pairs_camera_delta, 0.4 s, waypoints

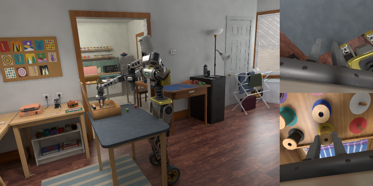R -443 145 1973, 8 97 21, 88 -16 44, 28. L -62 -36 1572, 7 97 22, 36 -23 91, 26. Base. Camera 1416, -7 -97 -21

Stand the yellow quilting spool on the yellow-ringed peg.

R: position x=+0 y=+3 z=+1 grip=-8 | base forward=+0 left=+0 turn_left=+0.0
